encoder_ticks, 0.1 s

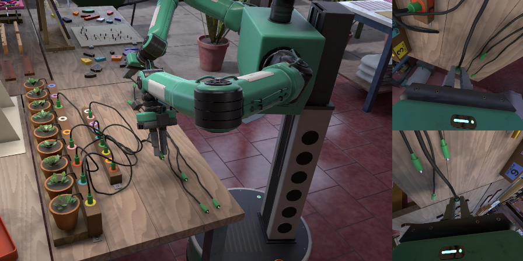R joints 105 41 -120 122 -127 85 -28, 579 -239 99, 54 -34 -77, 80 50 33, 13. L joints 108 51 -117 124 -90 103 12, 443 324 116, -13 47 -87, -86 -50 -14, 13. Torso joints 593. Camera 465 1272 803, -11 -84 -54, -99 8 8
3246,2511,680,3437,599,3013,1727,13,3274,2631,719,3457,1022,3217,2185,13,593

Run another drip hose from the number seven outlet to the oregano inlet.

3257,2549,723,3457,592,2974,1768,0,3302,2630,761,3460,1046,3190,2245,0,592
